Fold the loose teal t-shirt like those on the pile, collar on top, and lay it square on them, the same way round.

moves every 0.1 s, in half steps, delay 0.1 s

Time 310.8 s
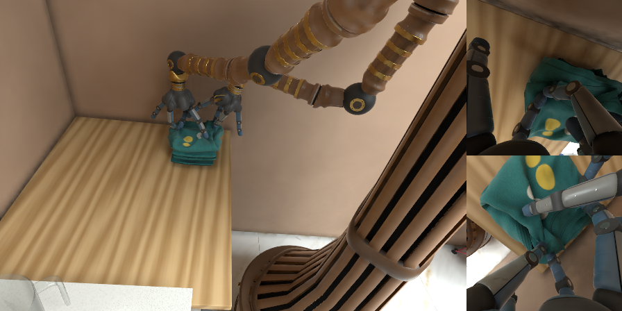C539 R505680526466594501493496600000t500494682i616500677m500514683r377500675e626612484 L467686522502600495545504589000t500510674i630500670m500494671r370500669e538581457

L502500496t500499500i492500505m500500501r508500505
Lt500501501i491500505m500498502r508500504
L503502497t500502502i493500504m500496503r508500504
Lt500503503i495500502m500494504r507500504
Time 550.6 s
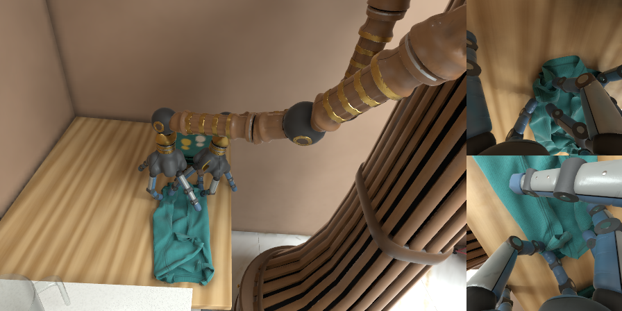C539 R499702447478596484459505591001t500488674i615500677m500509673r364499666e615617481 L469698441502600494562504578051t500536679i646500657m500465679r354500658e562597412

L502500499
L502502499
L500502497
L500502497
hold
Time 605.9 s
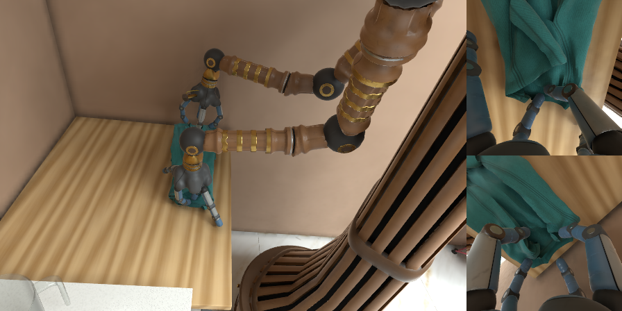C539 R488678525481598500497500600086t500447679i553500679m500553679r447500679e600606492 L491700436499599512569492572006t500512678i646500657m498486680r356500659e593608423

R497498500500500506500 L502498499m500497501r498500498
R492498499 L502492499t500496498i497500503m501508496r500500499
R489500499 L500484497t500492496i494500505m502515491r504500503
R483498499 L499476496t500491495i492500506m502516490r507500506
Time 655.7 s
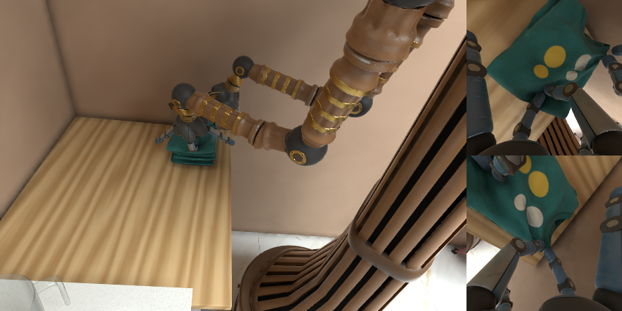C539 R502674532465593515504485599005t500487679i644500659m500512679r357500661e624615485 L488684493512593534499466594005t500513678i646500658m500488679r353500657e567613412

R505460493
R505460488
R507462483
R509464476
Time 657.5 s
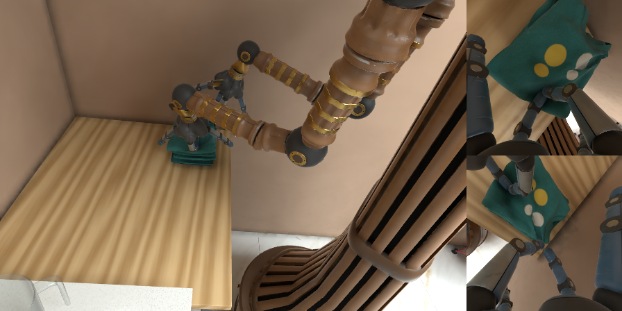C539 R504660526466593515504485599006t500487679i644500659m500512679r357500661e626615483 L489684492512593534499466594000t500509676i636500666m500493675r364500666e567614410

L509498498i492500505r508500505
L509500498i493500504m500504498r508500505
L509500498t500497498i495500503
Li494500503r506500503
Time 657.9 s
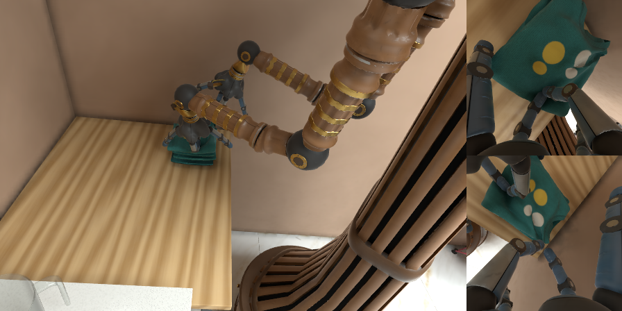C539 R505660526466593515504485599006t500487679i644500659m500512679r357500661e626615483 L490684492512593534499466594000t500509676i627500672m500493675r373500672e568614408

Li494500503m500503498
L504500499t500498499r505500502
Li495500502r505500502
Lr505500502
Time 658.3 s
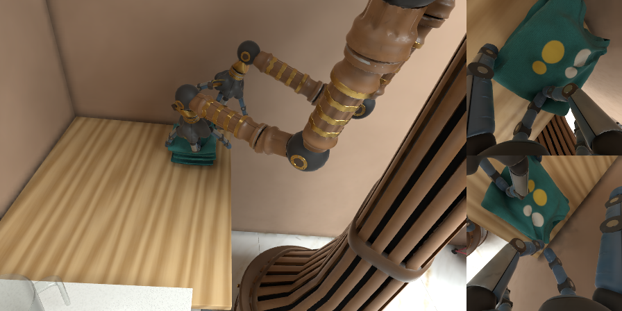C539 R504660526466593515504485599006t500487679i644500659m500512679r357500661e626615483 L491684492512593534499466594000t500509676i621500675m500493675r380500675e568614408

Li496500502r504500502
Li497500501
Li498500501r501500500
L502498499t500501500i508500496m500499500r491500496
L502496499t500507501i520500489m500492502r483500491
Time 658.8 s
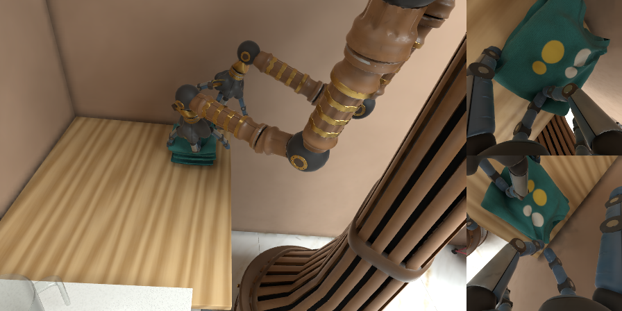C539 R504660526466593515504485599006t500487679i644500659m500512679r357500661e626615483 L491684492512593534499466594000t500510677i618500676m500493675r383500676e568614408

Lt500510502i522500486m500488504r478500487
L503496500i519500486m500487504r484500489
Li513500490m499488504r486500489
L503498497m499489504r491500492
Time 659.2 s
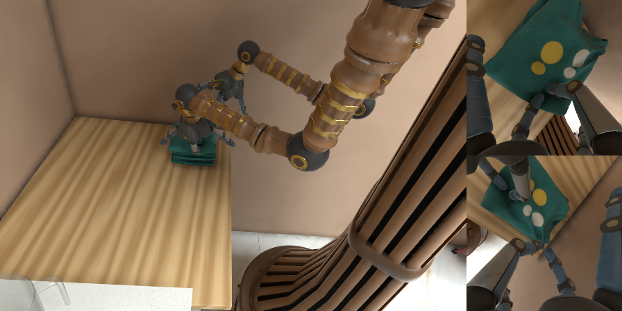C539 R505660526466593515504485599006t500487679i644500659m500512679r357500661e626615483 L491683492512593534499466594015t500519679i642500660m500485676r360500663e568614408

Lm499490504
L502498496m499490504
L502496499
L502496499m500491504
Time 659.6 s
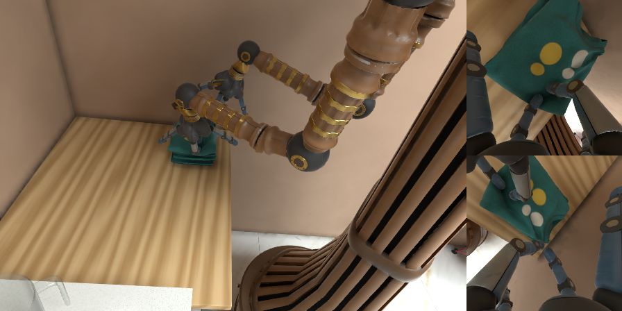C539 R505660526466593515504485599006t500487679i644500659m500512679r357500661e626615483 L491683492512593534499466594019t500519679i646500658m500480678r355500658e568614408

L503494497m500492504
L503494497t500501500m500492504
L502490499
L502486499t500502500
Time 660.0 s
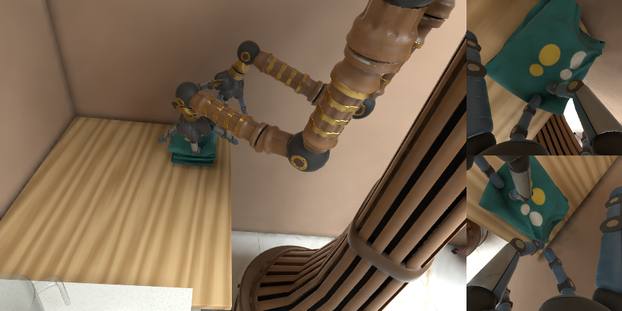C539 R504660526466593515504485599006t500487679i644500659m500512679r357500661e626615483 L491681492512593534499466594025t500520679i646500658m500476681r354500657e568614408

L503482497m500496501
L503480497t500502500
L502478499m500503498
L502476499t500502500
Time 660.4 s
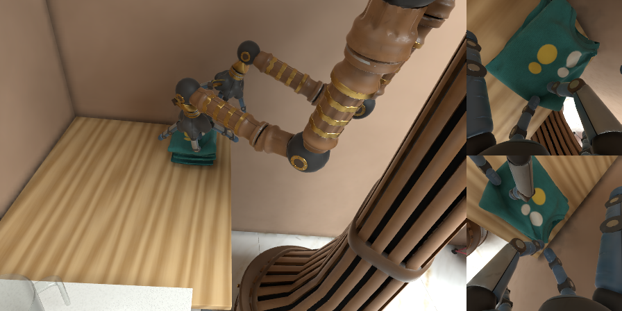C539 R504660526466593515504485599006t500487679i644500659m500512679r357500661e626615483 L491677492512593534499466594030t500522679i646500658m500473681r354500657e568614407

L503476497m500504497
L502476496t500502500m500501498e503496516
L502474496m500500499
L503474497t500504500m500497500
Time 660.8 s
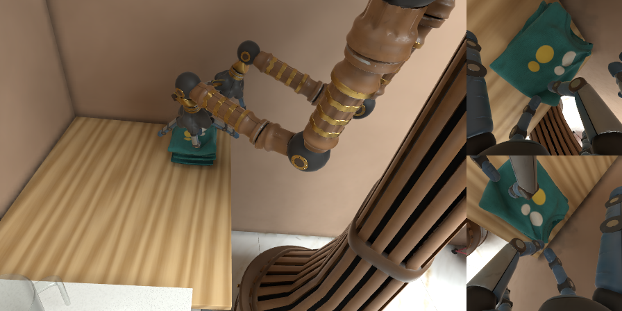C539 R504660526466593515504485599006t500487679i644500659m500512679r357500661e626615483 L491672491512593534499466594029t500524679i646500658m500476678r354500657e568614408

L502474493498502501500t500509500m500491500
L501474489498504504500t500503500m500496500
L498474483500504506500t500506500m500493500
L497474476500504506500t500503500
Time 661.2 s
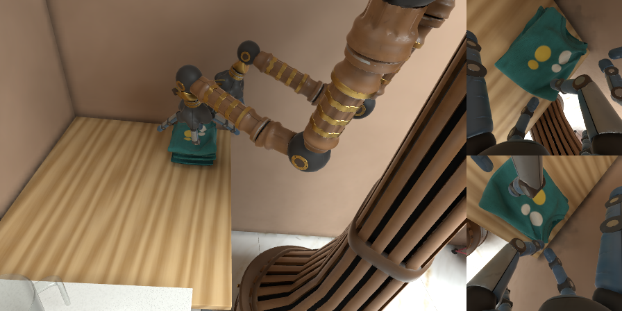C539 R504660526466593515504486599006t500487679i644500659m500512679r357500661e626615483 L491667489510594533502466594041t500530679i646500658m500470678r354500657e568615406

L495474467498506507500t500509500m500491500
L494476460497506505500t500503500m500497500
L494476454497504505500t500507500m500493500
L492476448498504507500t500503500m500496500
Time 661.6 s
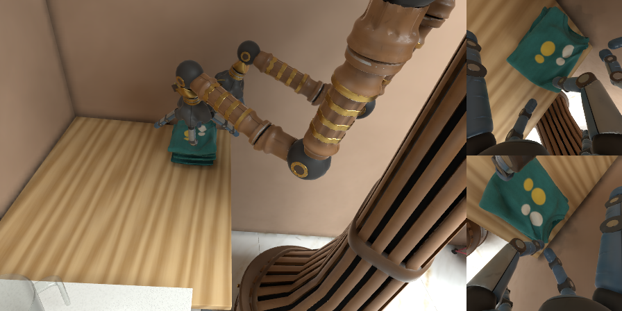C539 R504660526466593515504486599006t500487679i644500659m500512679r357500661e626615483 L489661481507595531507468595054t500537679i646500658m500463678r354500657e567616399

L491476444500506506500t500508500m500491500
L490478440500506506500t500503500m500496500
L490480437498504504500t500507500m500493500
L490480437498504504500t500503500m500496500
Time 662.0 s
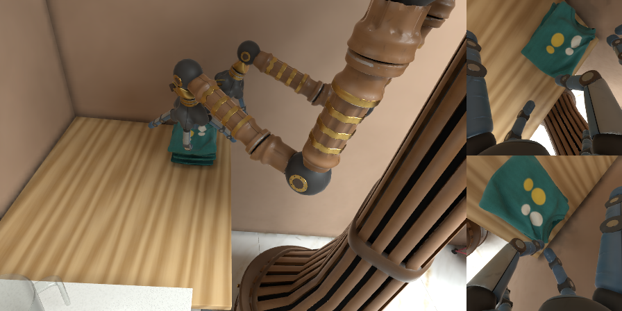C539 R504660526466593515504485599006t500487679i644500659m500512679r357500661e626615483 L486656468503595530512470594068t500544679i646500658m500456678r354500657e564617386

L488482438498504504500t500508500m500492500
L490484440498504504500t500503500m500496500
L492484443498504504500t500507500m500492500e489498451
L492486446498504504500t500503500m500497500
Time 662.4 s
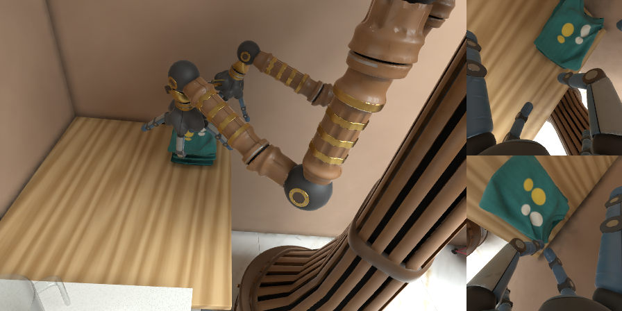C539 R504660526466593515504485599006t500487679i644500659m500512679r357500661e626615483 L483653455501596529516471594082t500551679i646500658m500449678r354500657e562617374

L492488451498502504500t500508500m500492500
L494490460500502503500t500511500m500489500
L497494479t500516500m500484500
L502496493t500517500m500482500
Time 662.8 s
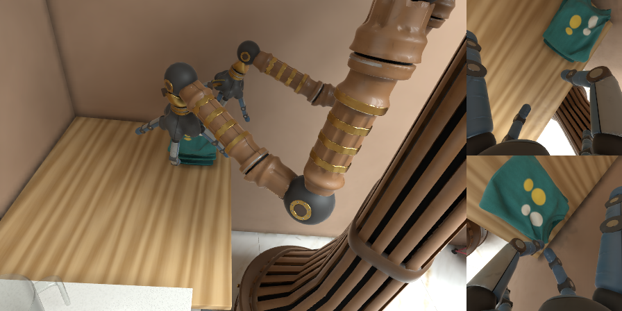C539 R504660526466593515504485599006t500487679i644500659m500512679r357500661e626615483 L481651446499596529519472594107t500564679i646500658m500437679r354500657e561616366

Lt500518500m500482500
Lt500517500m500482500
Lt500517500m500482500
Lt500517500m500482500
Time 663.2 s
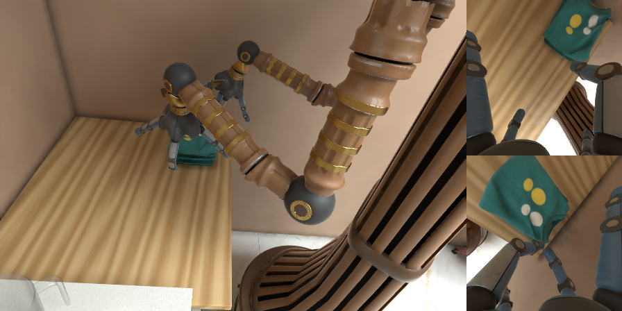C539 R504660526466593515504485599006t500487679i644500659m500512679r357500661e626615483 L481651447499596529519472594152t500586679i646500658m500415679r354500657e561616366

Lt500513500m500482500
L504500502t500519500m500482500
Lt500511501m500487500
L503498500t500507500
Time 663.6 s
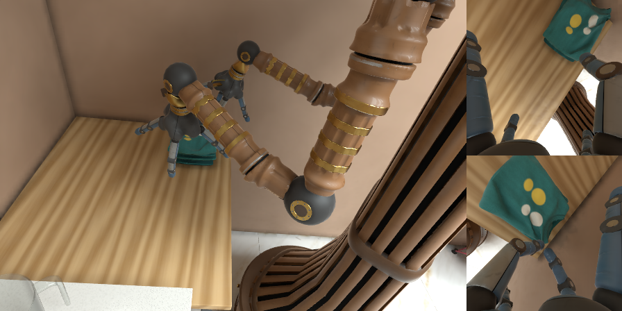C539 R504660526466593515504485599006t500487679i644500659m500512679r357500661e626615483 L482651447499596529519472594195t500608679i646500658m500392679r354500657e561616366

Lt500503499
Rm500501500 L503498500t500501499
R506496495t500497500m500504500
R512492489499500498500t500499500m500501500
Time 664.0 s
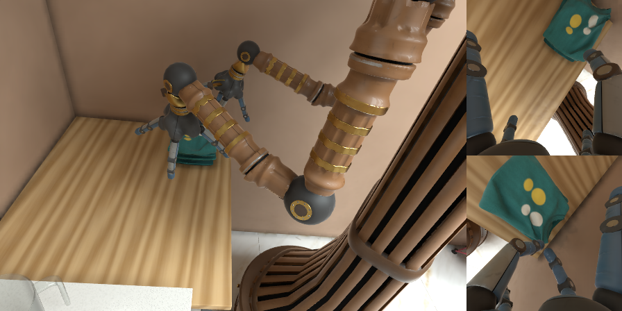C539 R505660525466593515504485599007t500487679i644500659m500513678r357500661e626615483 L481651447499596529519472594195t500609679i646500658m500390679r354500657e561616367

R515488484t500494500m500506500
R517488483499498496500t500498500m500502500
R518486479t500494500m500506500
R520484477499500496500
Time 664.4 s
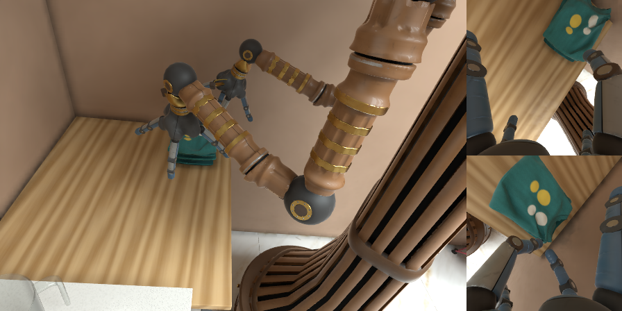C539 R508657522467593514503486599016t500482679i644500659m500517678r357500661e628616482 L481651447499596529519472594195t500609679i646500658m500390679r354500657e561616367

R523484477499500496500t500494500m500507500
R523482477499498496500t500494500m500507501
R524484476499498496500
R527484476498500494500t500495500m500505500
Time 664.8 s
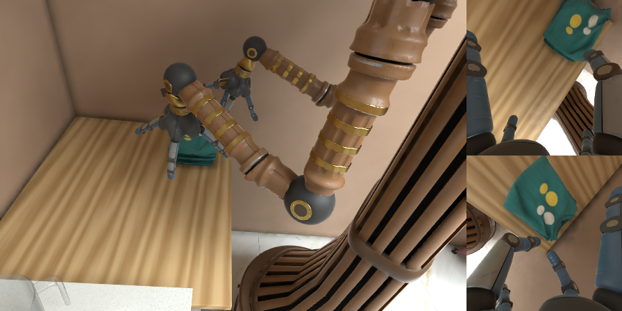C539 R512654516470594513502487599031t500475679i644500659m500525679r357500661e631616481 L481651447499596529519472594195t500609679i646500658m500390679r354500657e561616367

R528484478498500494500t500495500m500505500
R527484479499498496500t500494500m500506500
R528484478499498496500m500505500
R530484479499500496500t500496500m500505500
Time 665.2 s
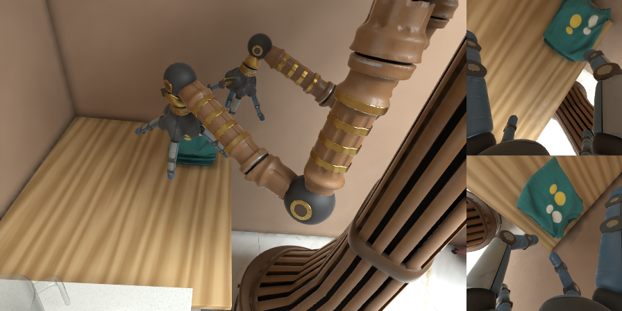C539 R518651511473596512500488599043t500468679i644500659m500531679r357500661e633617480 L481651447499596529519472594195t500609679i646500658m500390679r354500657e561616367

R528486481499500496500t500496500m500505500
R530486479t500494500m500506500
R528486481497500497500m500505500
R528488483499500496500t500495500m500505500
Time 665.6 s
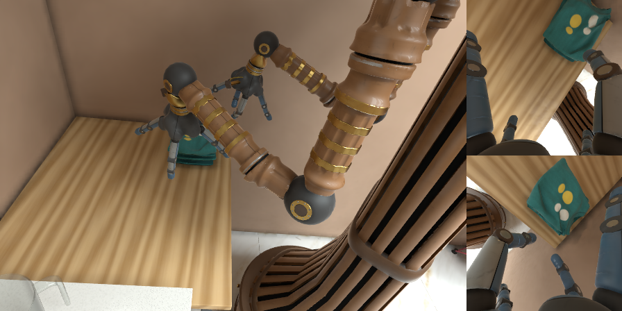C539 R524648507475596511500489599055t500462679i644500659m500537679r357500661e637617479 L481651447499596529519472594195t500609679i646500658m500390679r354500657e561616367

R528490486499498496500t500496500m500505500
R528490486t500495500m500505500
R525492489497500497500t500495500m500506500
R523492490t500495500m500505500
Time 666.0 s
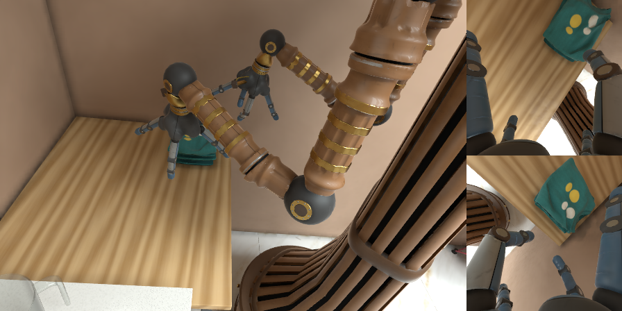C539 R530646504477597510499489599066t500457679i644500659m500542679r357500661e640617478 L481651447499596529519472594195t500609679i646500658m500390679r354500657e561616367

R522494492500500497500t500495500m500505500
R519494491t500491500m500509500
R513494494499500498500t500487500m500514500
Rt500484500m500517500
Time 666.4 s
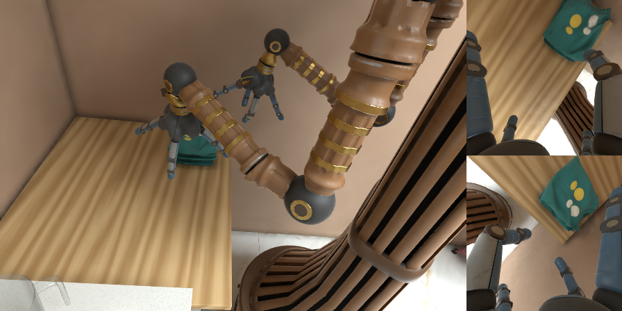C539 R533645502479597510499490599086t500446679i644500659m500552679r357500661e642617477 L481651447499596529519472594195t500609679i646500658m500390679r354500657e561616367

Rt500483500m500518500
Rt500483500m500518500
Rt500483500m500519500
Rt500483500m500519500
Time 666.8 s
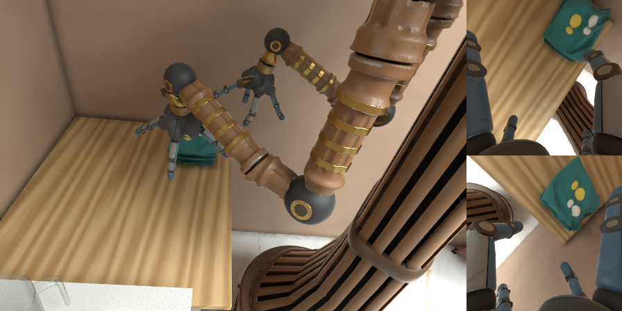C539 R533645502479597510499490599130t500425679i644500659m500574679r357500661e642617477 L481651447499596529519472594195t500609679i646500658m500390679r354500657e561616367

Rt500483500m500518500
R504500502t500481500m500518500
Rt500482500m500518500
Rt500483500m500518500
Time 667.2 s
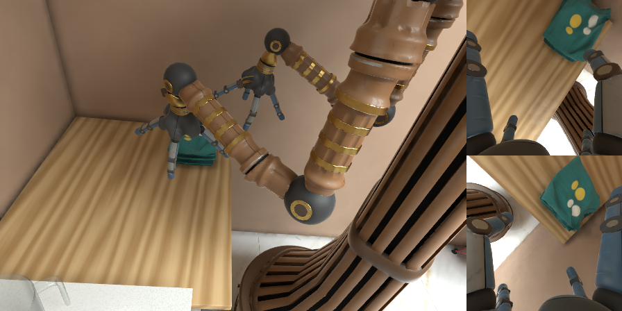C539 R533645502479597510499490599177t500401679i644500659m500598679r357500661e642617477 L481651447499596529519472594195t500609679i646500658m500390679r354500657e561616367

R503498500t500490500
hold
Rt500498500m500501500
Rt500499500
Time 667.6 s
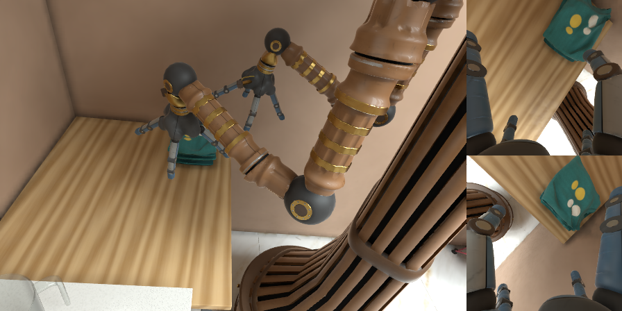C539 R533645502479597510499490599196t500390679i644500659m500610679r357500661e642617477 L481651447499596529519472594195t500609679i646500658m500390679r354500657e561616367

hold
hold
hold
hold
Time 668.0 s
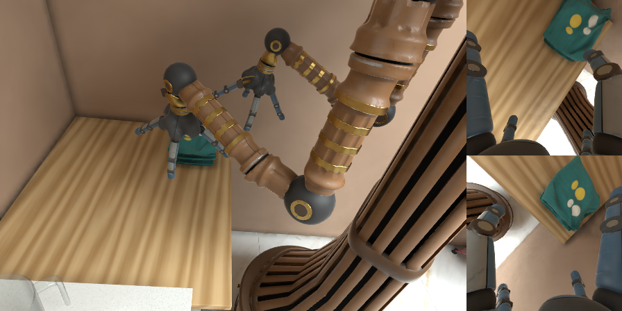C539 R533645502479597510499490599196t500390679i644500659m500610679r357500661e642617477 L481651447499596529519472594195t500609679i646500658m500390679r354500657e561616367

hold
hold
hold
hold
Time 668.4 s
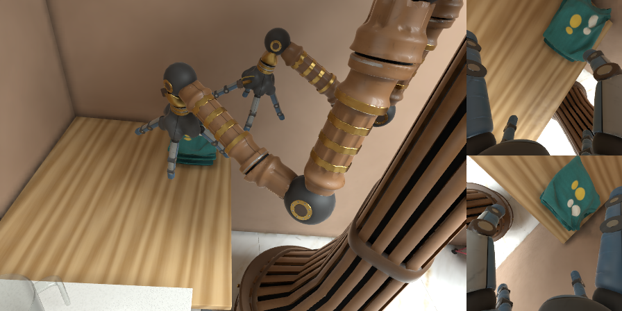C539 R533645502479597510499490599196t500390679i644500659m500610679r357500661e642617477 L481651447499596529519472594195t500609679i646500658m500390679r354500657e561616367

done
